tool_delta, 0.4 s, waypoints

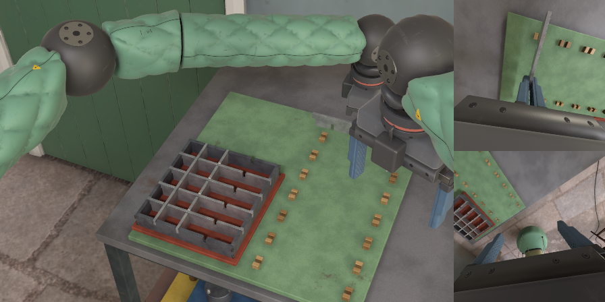R 178 639 559, 0 100 0, 70 0 -71, 110. L 217 900 953, 0 100 0, -42 0 -91, 5. Camera 1708, -4 70 71, 100 5 0

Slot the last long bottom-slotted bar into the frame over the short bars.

R500500500500500500500 L481527471500500480495
